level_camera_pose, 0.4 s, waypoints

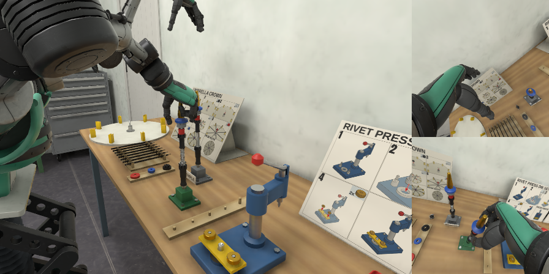R -73 196 741, -11 94 32, 95 0 31, 32, tips 15 14 124, 15 79 125, 6 43 74, -10 41 65, -21 39 60. L -69 -66 1011, 0 100 0, -90 0 -44, 96, tips 15 12 123, 21 -106 124, 4 -106 125, -13 -107 122, -28 -104 102. Base. Camera 468, 0 32 95, 100 1 0
R482549435489594532595500531032t500500500i500500500m500500500r500500500l500500500 L483484503500600500410500456096t500500500i500500500m500500500r500500500l500500500 B500500500

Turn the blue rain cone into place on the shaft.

R482549435489594532595500531024t500505500i500495500m500501499l499500499
